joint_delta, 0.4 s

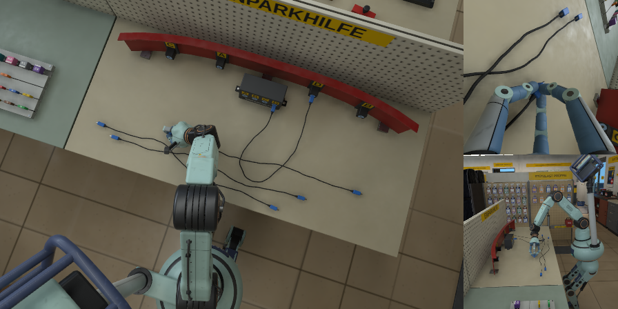R joints -15 30 111 -108 -42 106, 436 293 33, 3 69 -72, 88 32 35, 7, tips 0 -13 146, 4 3 144, -13 9 146. Torso joints 259. Base. Camera 275 -9 1193, 13 4 -99, 30 -95 0

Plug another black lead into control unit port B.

R499479499477493532493t500508496i497498498m510492494
